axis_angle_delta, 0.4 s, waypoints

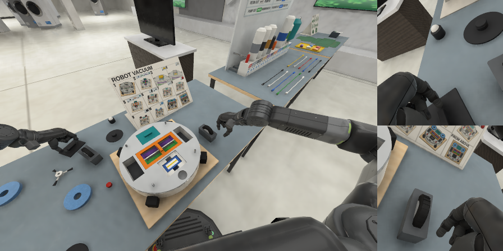R 442 -259 899, -2 6 -100, 96 26 0, 19, tips 15 23 124, 15 70 126, 7 44 74, -10 40 66, -22 39 60. L 541 487 842, 0 0 -100, -87 49 0, 29, tips 15 -16 124, 15 -76 125, 6 -44 74, -10 -40 66, -21 -39 59. Base. Head -11 46. Camera 92 -15 1379, 65 -14 -75, -20 -98 1

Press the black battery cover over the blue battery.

right position: 0.0 0.0 0.0; gripper: 1.9; thumb: 0.0 0.0 0.0; index: 0.0 0.0 0.0; middle: 0.0 0.0 0.0; ring: 0.0 0.0 0.0; little: 0.1 0.0 -0.1
left position: 0.0 0.0 -0.1; gripper: 0.7; thumb: 0.1 -1.2 -0.1; index: 0.0 1.2 -0.1; middle: 0.0 0.0 -0.2; ring: 0.0 0.0 -0.1; little: 0.0 0.0 -0.1
base: 0.0 0.0 0.0
